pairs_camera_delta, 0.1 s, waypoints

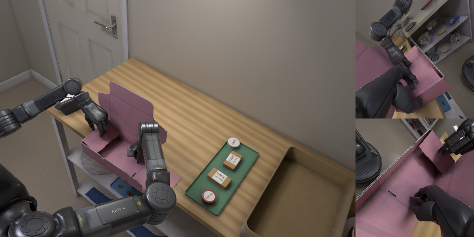R -141 181 1230, 29 75 60, -78 -19 60, 13, tips 21 59 114, 21 77 125, 4 98 122, -12 108 121, -27 103 103. L -350 56 1255, 0 72 69, -82 -40 41, 33, tips 15 -20 124, 24 -72 125, 6 -63 124, -10 -40 66, -21 -39 59. Base. Camera 1893, 9 -71 -70

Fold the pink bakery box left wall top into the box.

R: position x=+2 y=+16 z=+7 rotation rx=-3.4 ry=+1.2 rz=-1.5 grip=-13 thumb thumb_x=+0 thumb_y=+9 thumb_z=-6 index index_x=+0 index_y=-6 index_z=+0 middle middle_x=+1 middle_y=+3 middle_z=+1 ring ring_x=-1 ring_y=-2 ring_z=+1 little little_x=+0 little_y=+1 little_z=+0 | L: position x=-4 y=+13 z=+12 rotation rx=+3.5 ry=+1.6 rz=-1.2 grip=-8 thumb thumb_x=+0 thumb_y=-7 thumb_z=+0 index index_x=+0 index_y=+7 index_z=+0 middle middle_x=+0 middle_y=-2 middle_z=+2 ring ring_x=+0 ring_y=+0 ring_z=+0 little little_x=+0 little_y=+0 little_z=+0 | base forward=+0 left=+1 turn_left=+0.0
